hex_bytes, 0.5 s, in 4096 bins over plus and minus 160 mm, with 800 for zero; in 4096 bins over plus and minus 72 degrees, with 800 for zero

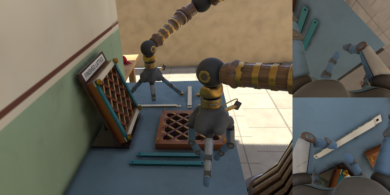R -20 656 1406, 1 100 0, 4 0 -100, 37, tips 0 -29 163, 146 0 158, 0 27 163, -146 0 158. L 156 560 734, 0 100 1, 96 0 -26, 19, tips 0 19 179, 144 0 159, 0 -19 179, -146 0 158. Base. Camera 713, -4 42 91, 100 9 0

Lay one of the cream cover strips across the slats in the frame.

7FE8069A8800800800D268007FD8078018007F28007FA8077FB7F37FC3E682F7488027F674EE73800800800800800800800800800800800800800800800
